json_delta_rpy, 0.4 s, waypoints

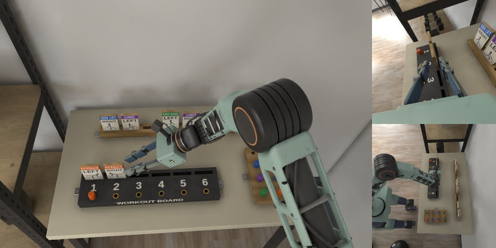R 485 378 929, 2 79 -62, 100 -2 1, 32. Base. Camera 8 281 1757, 60 -8 -80, -8 -100 3

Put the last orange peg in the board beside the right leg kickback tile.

{"arm": {"position": {"x": -26.3, "y": -141.7, "z": -2.3}, "rotation": {"roll": -1.1, "pitch": 0.2, "yaw": -4.0}}, "base": {"forward": 0.0, "left": 0.3, "turn_left": 0.0}}
